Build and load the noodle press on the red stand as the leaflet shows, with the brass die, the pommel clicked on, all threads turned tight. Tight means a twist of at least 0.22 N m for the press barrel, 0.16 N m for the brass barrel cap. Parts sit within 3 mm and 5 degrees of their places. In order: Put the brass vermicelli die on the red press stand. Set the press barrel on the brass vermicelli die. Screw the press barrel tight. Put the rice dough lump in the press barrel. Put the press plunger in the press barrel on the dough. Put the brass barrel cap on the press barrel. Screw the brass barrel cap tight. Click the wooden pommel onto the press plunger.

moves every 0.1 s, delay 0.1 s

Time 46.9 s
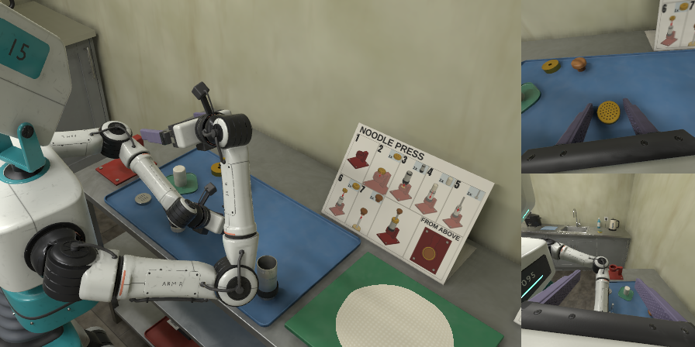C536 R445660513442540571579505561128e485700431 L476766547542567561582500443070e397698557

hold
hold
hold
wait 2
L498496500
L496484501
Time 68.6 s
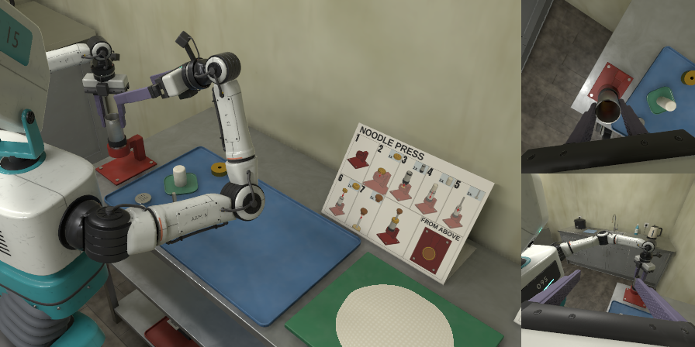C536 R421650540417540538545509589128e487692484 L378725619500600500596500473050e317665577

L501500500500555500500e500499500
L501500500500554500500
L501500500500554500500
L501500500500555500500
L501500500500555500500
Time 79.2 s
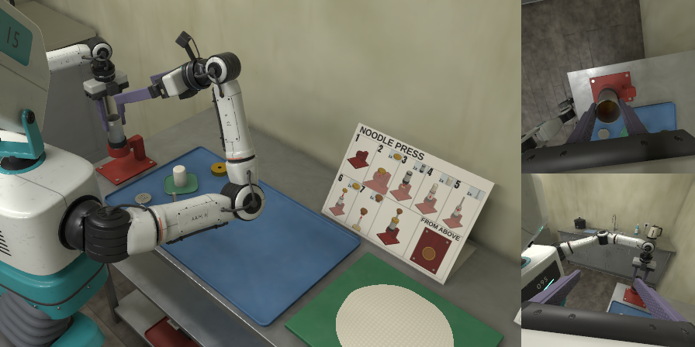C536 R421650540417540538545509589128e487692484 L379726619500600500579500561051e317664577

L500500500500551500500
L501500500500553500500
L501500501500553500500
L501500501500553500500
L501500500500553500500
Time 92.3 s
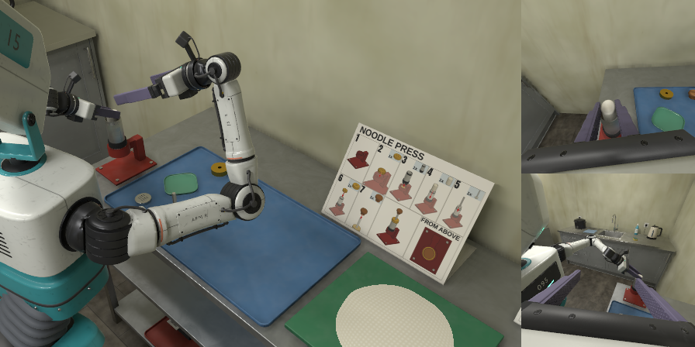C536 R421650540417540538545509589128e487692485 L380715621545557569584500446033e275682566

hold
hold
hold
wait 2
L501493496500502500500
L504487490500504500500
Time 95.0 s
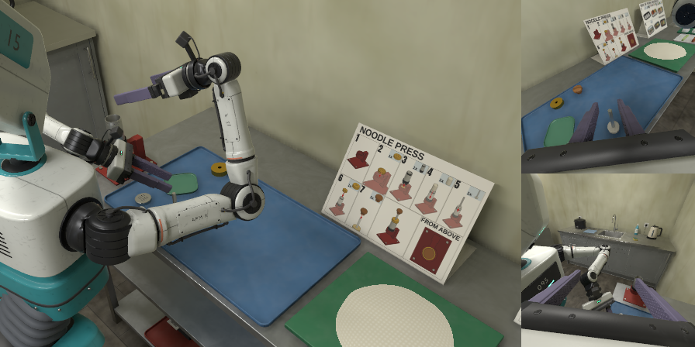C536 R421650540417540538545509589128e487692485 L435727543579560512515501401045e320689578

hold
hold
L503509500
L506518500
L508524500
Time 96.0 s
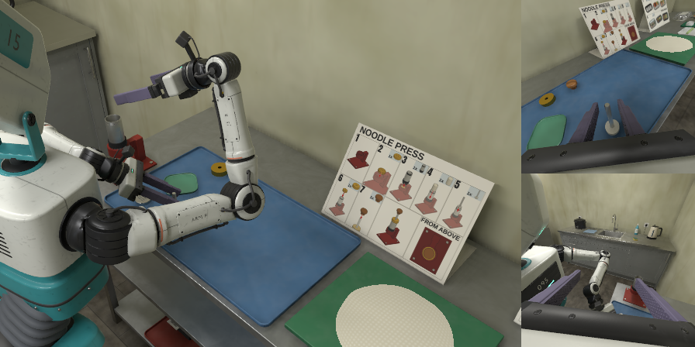C536 R421650540417540538545509589128e487692485 L440742544579560512515500401045e323699576

L501505500
hold
L500500500
L500500500500500500460
L500500500500500500460
L500500500500500500460
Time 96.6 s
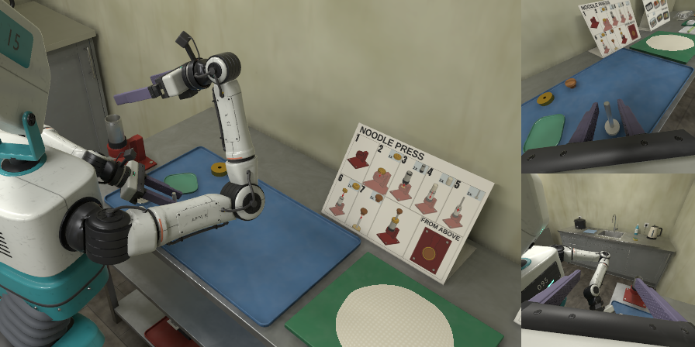C536 R421650540417540538545509589128e487692485 L440744544579560512515500401037e323700576

L500500500500500500463
hold
hold
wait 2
L499489501
L497478505500498500500
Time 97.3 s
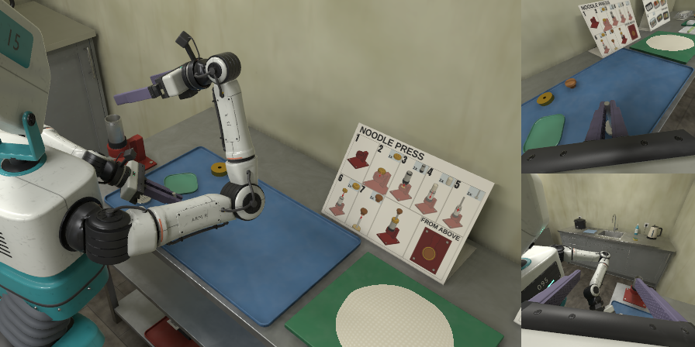C536 R421650540417540538545509589128e487692485 L440742544579560512515500401011e323699576

L490471515500494500500
L481469527500491500500e481477505
L474471536500490500500e470477504
L471475541500490500500e464481501
L470477543500489500500e462483499
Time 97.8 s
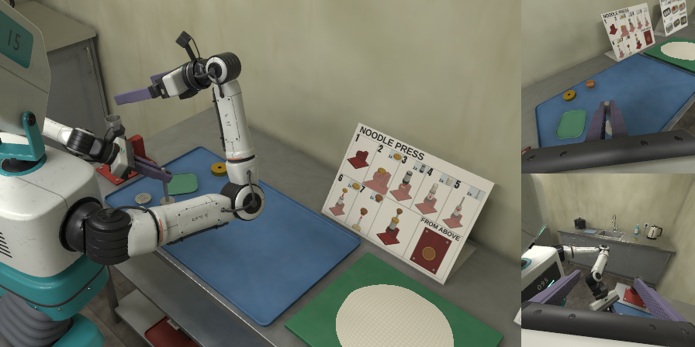C536 R421650540417540538545509589128e487692485 L429727559577560524530500404011e311688578

L469477544500489500500e463483496
L469477543500489500500e464485494
L469476543500488500500e467487493
L469475543501488500500e472488492
Re500500500 L469474542501488500500e475488491
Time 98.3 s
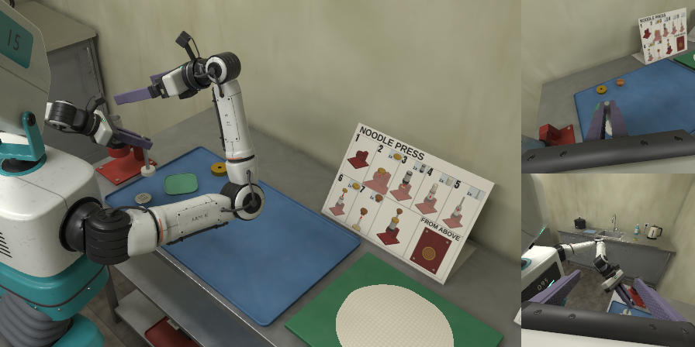C536 R421650540417540538545509589128e487692485 L412714583570560539549500413011e292680574

L469473540500488500500e478488491
L469472540500489500500e480488490
L469470540501489500500
L469471539500490500500
L470470539500490500500
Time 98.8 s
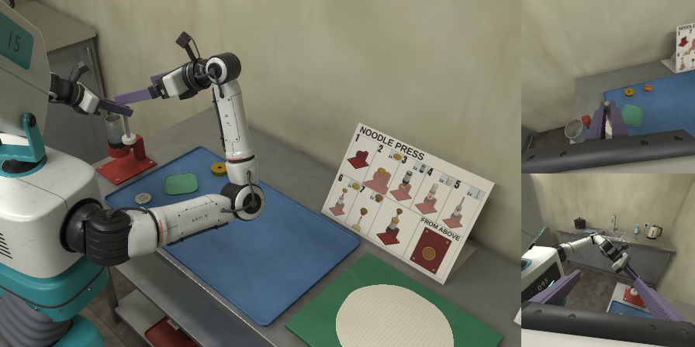C536 R422650540417540538545509589128e487692485 L395698605560560553566500425011e281675569

L470473537501490500500
L473478533501491500500
L478486528500492500500
L486497519500494500500
L492506509501496500500
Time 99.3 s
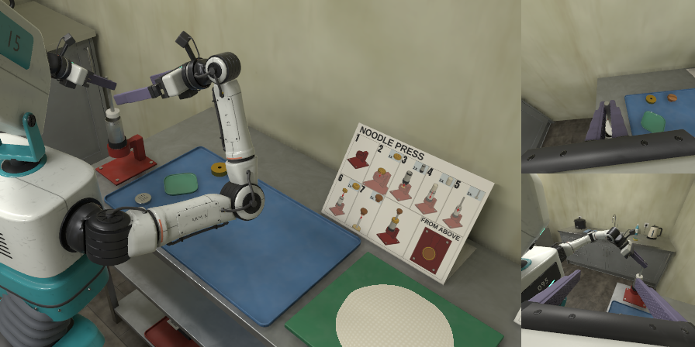C536 R421650540417540538545509589128e487692485 L382689622551560561577500436011e278673567

L497506503
hold
L500501500
hold
hold
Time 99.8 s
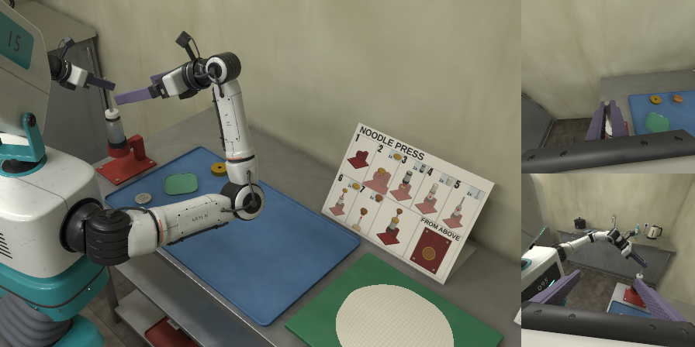C536 R421650540417540538545509589128e487692485 L381691622550560563578500437011e277674567

L500502499
L500504499
L500505500
L500505500
L500505499e499498499
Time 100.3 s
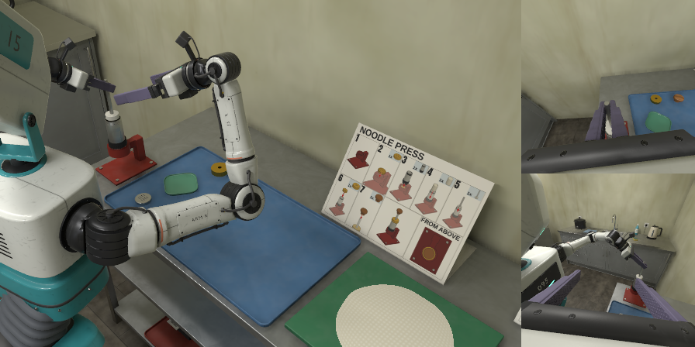C536 R421650540417540538545509589128e487692485 L381693622550560563578500437011e277675567

L500505499
L500505500
L500506500
L500505500
L500505500
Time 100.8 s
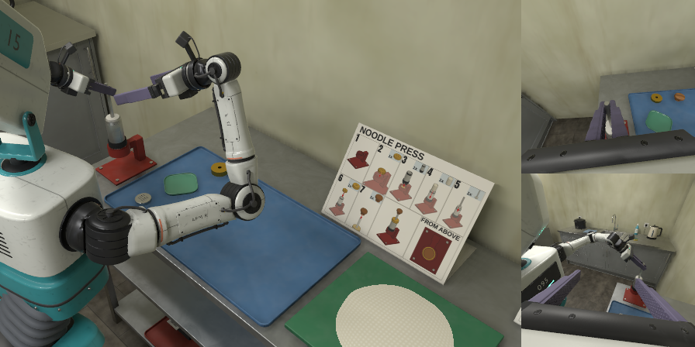C536 R421650540417540538545509589128e487692485 L381696622550559563578500437011e276675566

L500506500
L500506500
L500505499
L500505499
L500505500
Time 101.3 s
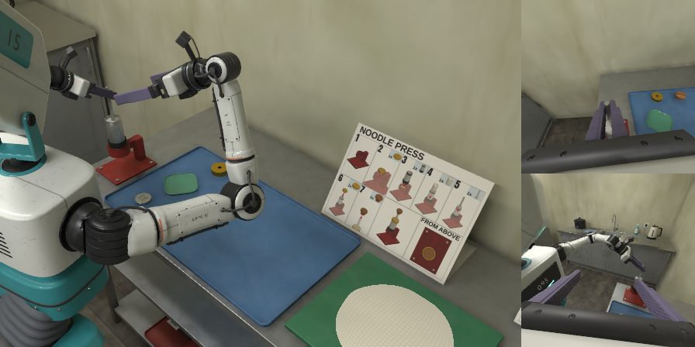C536 R421650540417540538545509589128e487692485 L381699622550559563578500437011e275676566

L500505500
L500505500
L499505500
L499505500
L500505500
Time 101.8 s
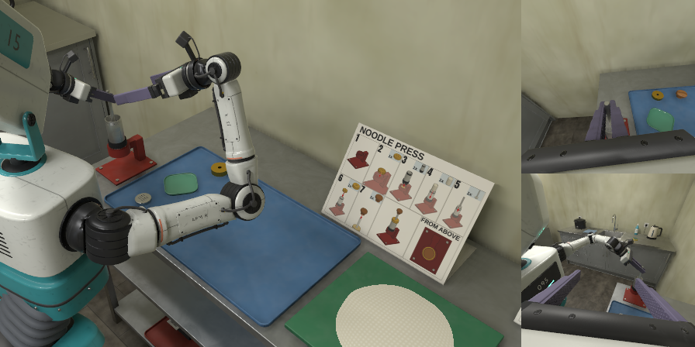C536 R421650540417540538545509589128e487692485 L381702622550559563578500437011e275677566

L500505500
L500505500
L500505500
L500505499500500500529
L500503499
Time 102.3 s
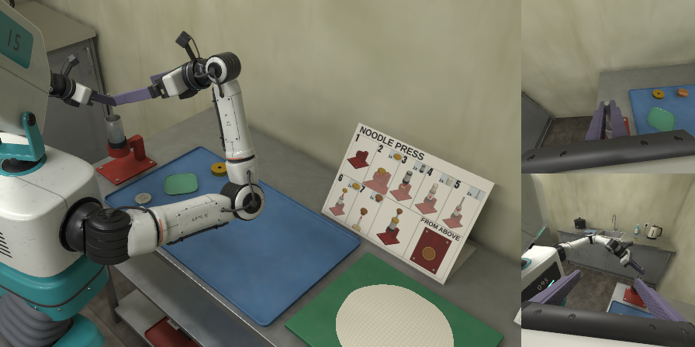C536 R421650540417540538545509589128e487692485 L381705622550560563578500437011e275678566

hold
hold
hold
hold
hold
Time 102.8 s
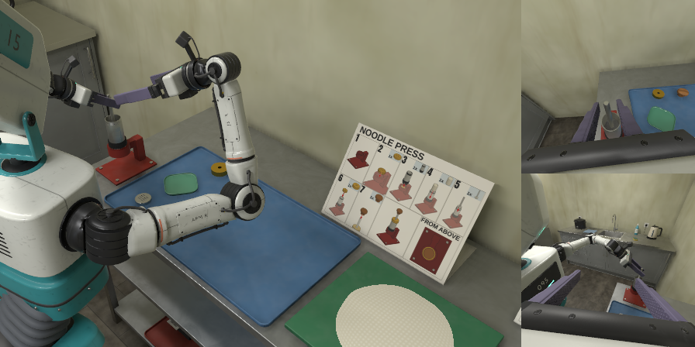C536 R421650540417540538545509589128e487692485 L381705622550560563578500437040e275678566

hold
L497492496
L495484493
L501481496501501501500
L511483503501502503500
L527489513502503506500e529489517
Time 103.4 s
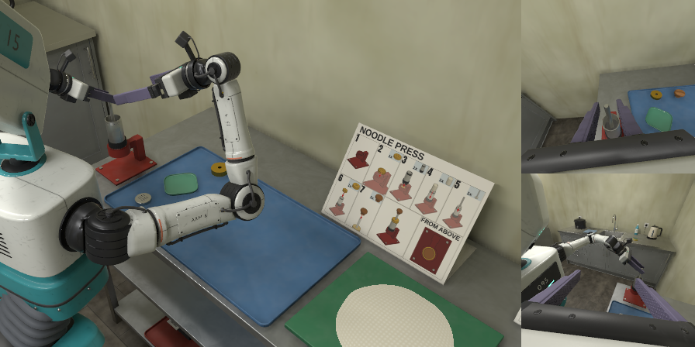C536 R421650539417540538545509589128e487692485 L382698621550560563577503436040e276676567

L540496518503504507500e544490522
L546506514502504506500e546494520
L548515506501504504538e544499516
L547521496501505502500e539504512
L545526489500505501500e534509509
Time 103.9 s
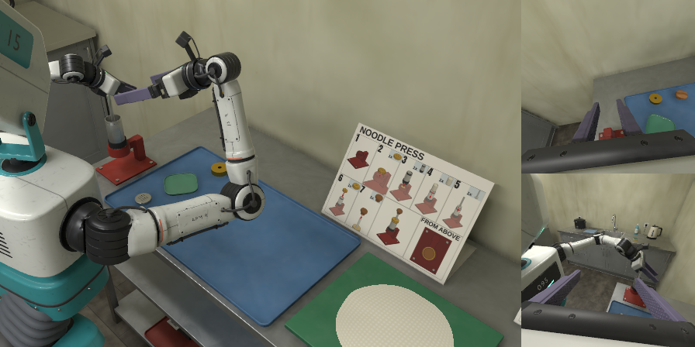C536 R421650540417540538545509589128e487692485 L406702626549563560570512430043e300673576

L542529485500505499500e529510506
L541531483500505498500e527515505
L540531484500506497500e524517503
L539532485499506496500
L538535487499506496500
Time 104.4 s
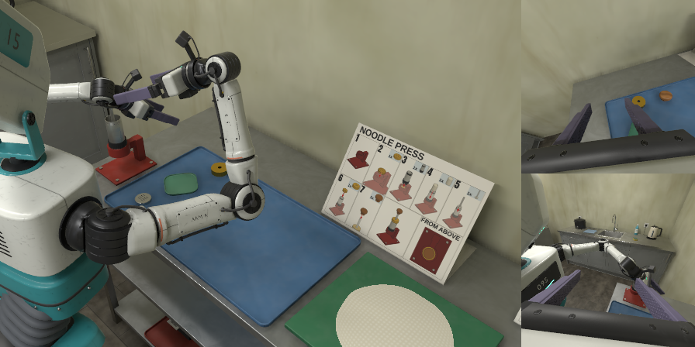C536 R421651539417540538545509589128e487692485 L429719617557562554563509423078e315681579

L539534489500506495500
L538536491500507494500
L538536493500507494500
L536536496501506494500
L534535497501506494500e523523492
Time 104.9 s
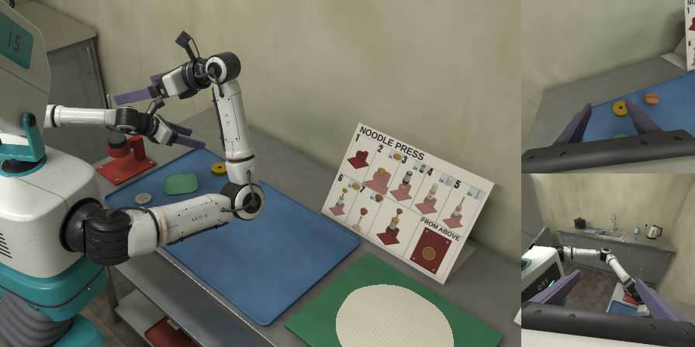C536 R421650540417540538545509589128e487692485 L450739613569556546554503416078e329695576

L528532499500505495500
L521527500500504496500
L513521501
L507515503
L503507502
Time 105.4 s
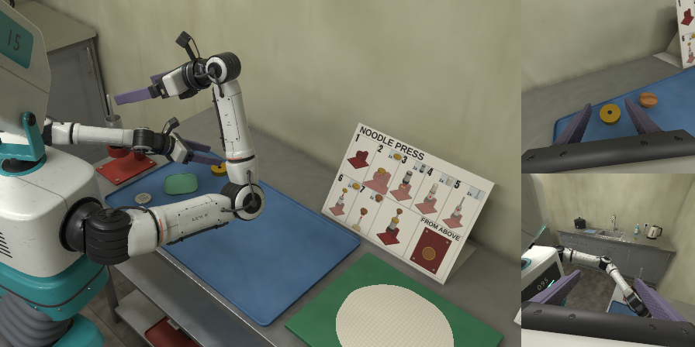C536 R421650540417540538545509589128e487692485 L461752613574552542549500413078e337703573

hold
hold
hold
L502508502
L504515503
L505519503
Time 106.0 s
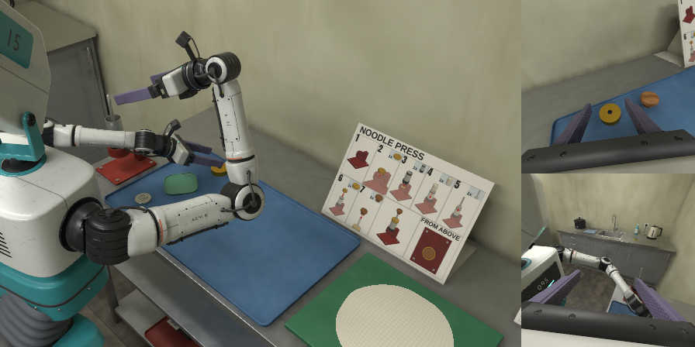C536 R421650540417540538545509589128e487692485 L461755613574552542549500413078e339706571

L505519503
L505517503
L504513503
L503510502
L502507502
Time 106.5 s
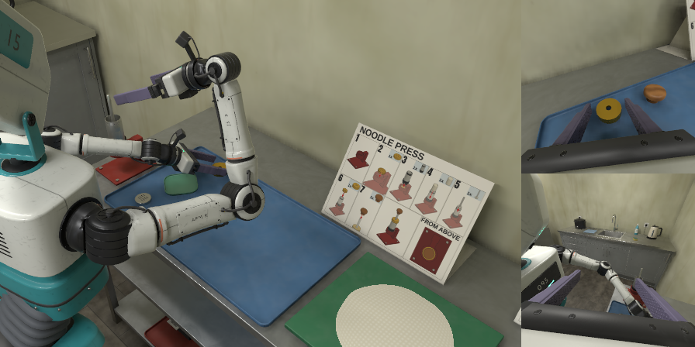C536 R421650540417540538545509589128e487692485 L464764615574552542549500413078e344710568

L501504500
hold
L500500500
L500500501500500499470
hold
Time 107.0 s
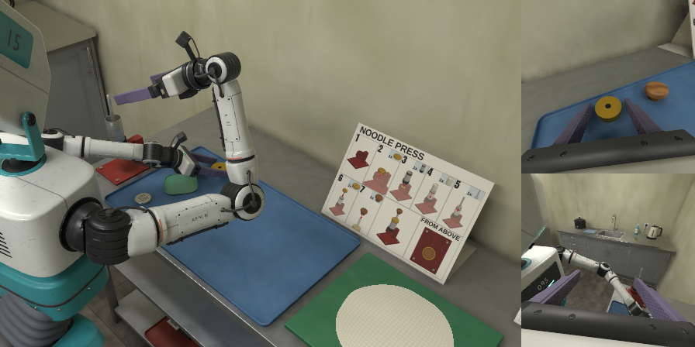C536 R421650540417540538545509589128e487692485 L464765615574552542549500413078e344710568

hold
hold
L500500500
hold
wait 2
L499490500e498490505
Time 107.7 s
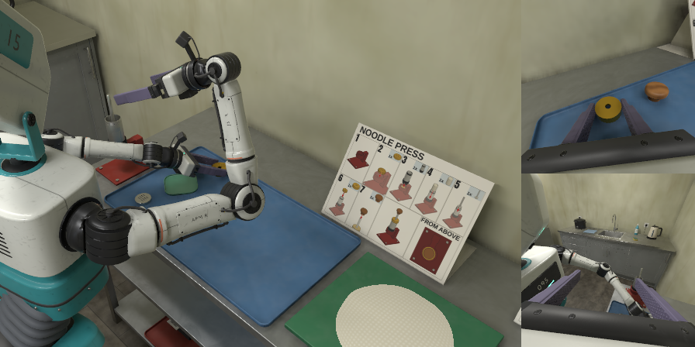C536 R421650540417540538545509589128e487692485 L465765615575551542549500413059e344711567

L496480500
L488469501500498500500
L478465500500497500500
L469463501500496500500
L462464501500496500500
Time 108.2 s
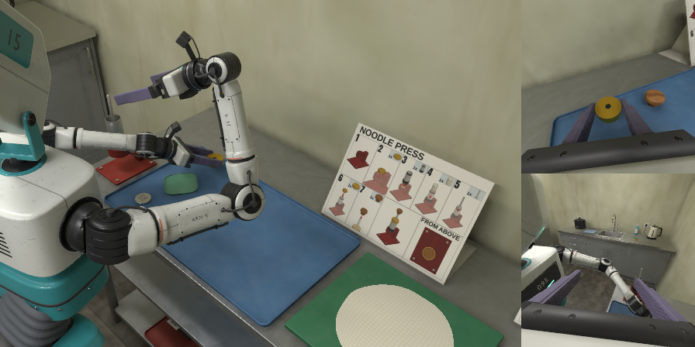C536 R422650540417540538545509589128e487692485 L457752615573552545553500415059e333704574

L460465501500496500500e459483510
L459466501500495500500e462481508
L459466501500495500500e464482505
L460465500500495500500e464484502
L461463500500494500500e466483500
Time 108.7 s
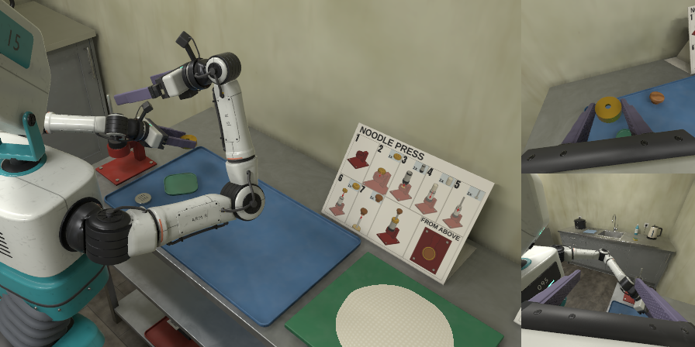C536 R422650540417540538545509589128e487692485 L435733616568552551560500420059e312695577

L461463501500494500500e470480499
L461463501500494500500
L461463502500494500500
L461463503500494500500
L460464504501495500500
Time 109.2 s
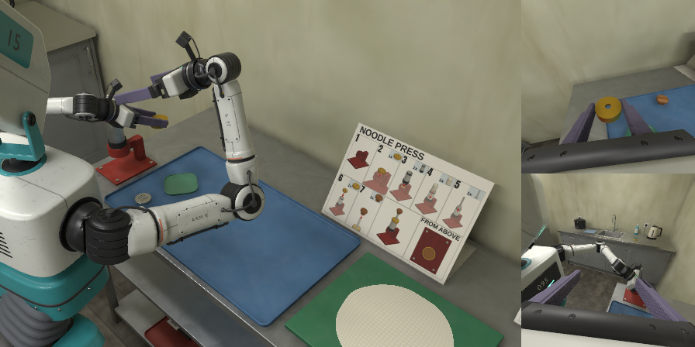C536 R421650540417540538545509589128e487692485 L413714616562552559569500427059e295685575

L459465504501495500500
Re500500500 L459466505500495500500e469484487
L459468506500496500500e470484485
L460470506500496500500
L464476505500496499500
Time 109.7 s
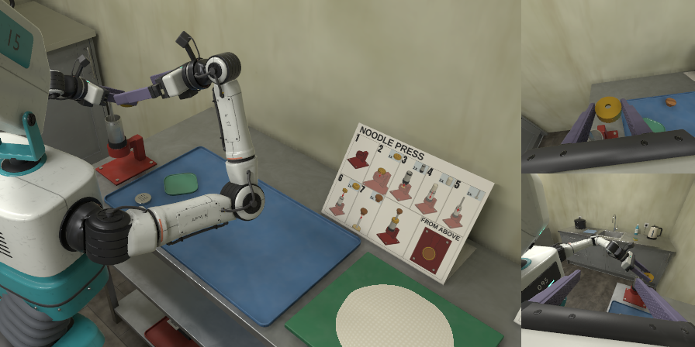C536 R422650540417540538545509589128e487692485 L391696619557552564575501433059e278677568

L470484504500496499500
L481496503
L491505502500499500500
L497506501500499500500
L499502500
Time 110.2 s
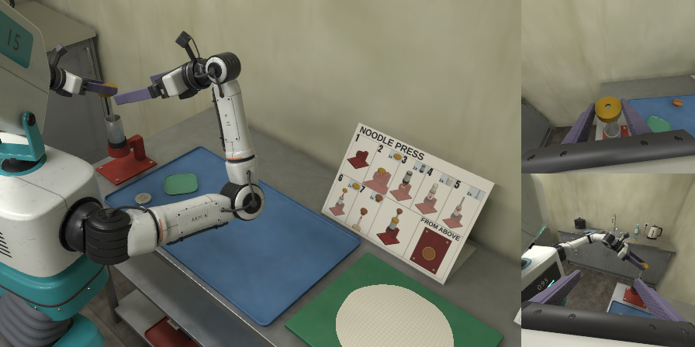C536 R421650540417540538545509589128e487692485 L379692620554552566578500437059e271678563

hold
hold
L500500500
L500502500
L500504500
L500505500
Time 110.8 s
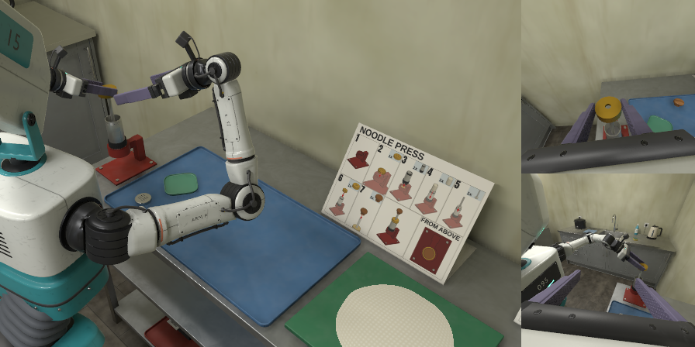C536 R421650540417540538545509589128e487692485 L379693620554551567578500437059e271678563

L500505500
L500505500
L500505500
L500505500
L500505500
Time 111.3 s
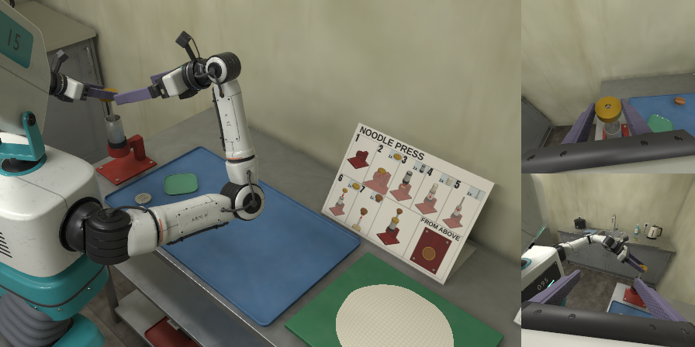C536 R421650540417540538545509589128e487692485 L379696620554551567578500437059e271679563

L500503500
hold
hold
L500507500
L500515500
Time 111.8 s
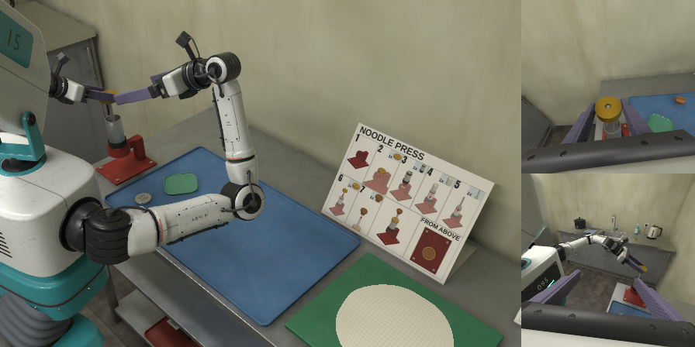C536 R421650540417540538545509589128e487692485 L379698620554551567578500437059e271680563

L500521499
L500524499
L500522499
L500519500
L500516500
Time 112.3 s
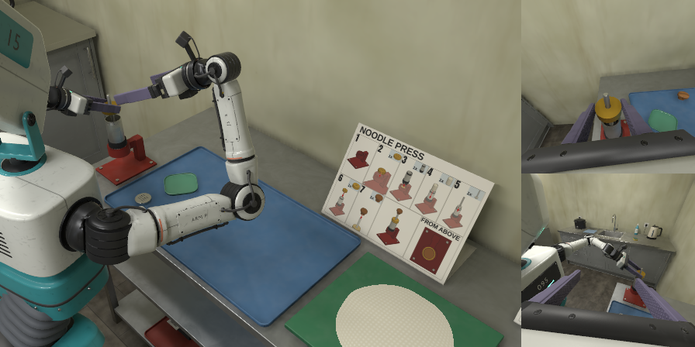C536 R421650540417540538545509589128e487692485 L379710620554551567578500437059e269683562

L500512500
L500508499
L500506500
L500504500
L500504500500500500512
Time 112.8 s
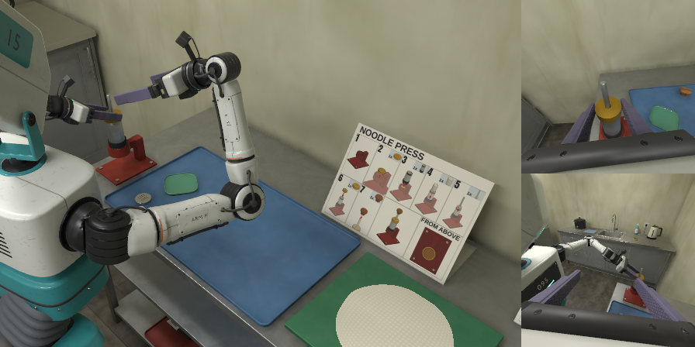C536 R421650540417540538545509589128e487692485 L380715620554551567578500437059e269685562

hold
hold
hold
hold
hold
L500502500496500504500e506493505
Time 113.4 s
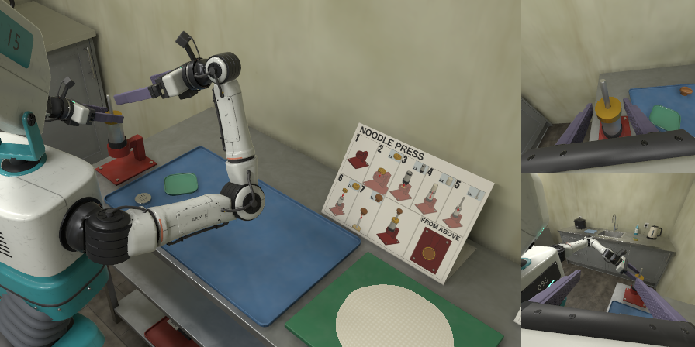C536 R421650540417540538545509589128e487692485 L380716620554551567578500437071e269685562

L500503501491500507500
L500503501488500509500
L500504500487500511500
L500504499486500512500
L500503499486500512500
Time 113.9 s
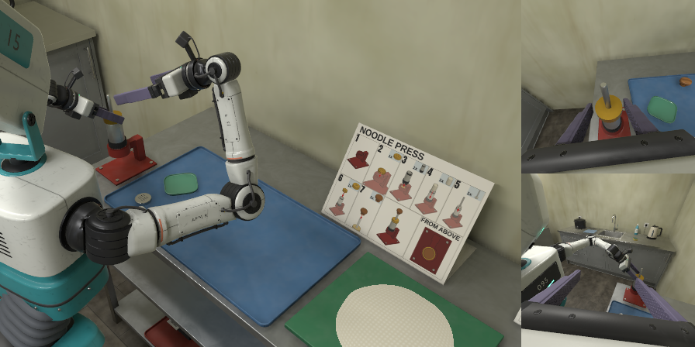C536 R421650540417540538545509589128e487692485 L380718621544571555578500437071e278680568

L500502499486500511500
L499502499486500511500
L499502499486500511500
L499502499486500512500
L499502499487500512500
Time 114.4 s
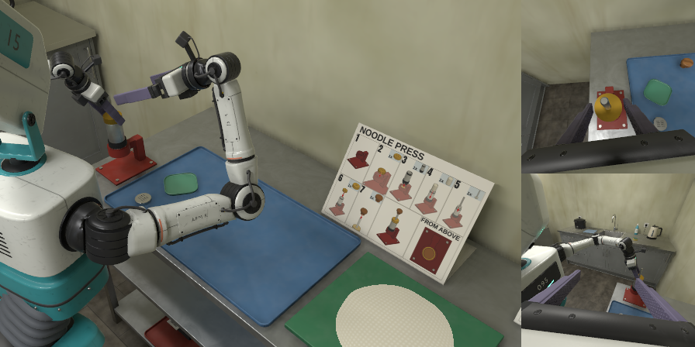C536 R421650540417540538545509589128e487692485 L379719620527591533578500437071e294675575

L499502499487499511500
L499502499486499511500
L499501499487500511500
L499500499488500510500
L499500499490497509500
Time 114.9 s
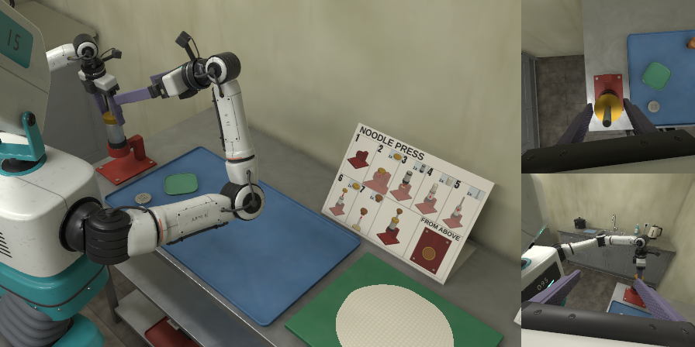C536 R421650540417540538545509589128e487692485 L379720619507599508578500437071e313671578

L500500500494482505500
L500500500498465502500
L499500500500457500500
L499500500501456500500
L500500501501457500500
